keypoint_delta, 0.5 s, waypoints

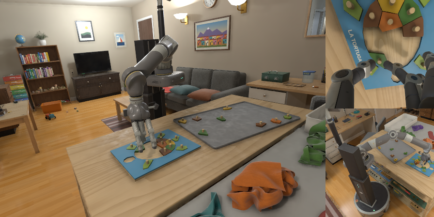R -134 405 792, -1 100 0, 37 0 -93, 17, tips 0 -22 176, 30 105 171, 0 19 178, -30 104 171. Base. Camera 476, -2 32 95, 100 8 0

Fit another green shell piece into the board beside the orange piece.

R687474572498499505501499497t500500500i500521485m500501500r500520486 B500500500
